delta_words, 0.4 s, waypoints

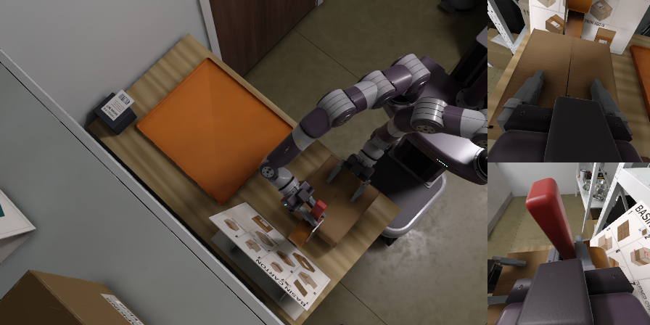R 129 1531 295, 64 40 -66, -66 -15 -74, 27. L 232 1687 430, -57 52 -63, -74 0 67, 94. Base. Camera 2649, -6 95 30, 100 7 0

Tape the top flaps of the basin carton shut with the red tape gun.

R right 41 up 7 away 46 tipnear 11 tipleft 10 close 27 L right 2 down 6 near 1 tipaway 1 tipright 1 B500500500
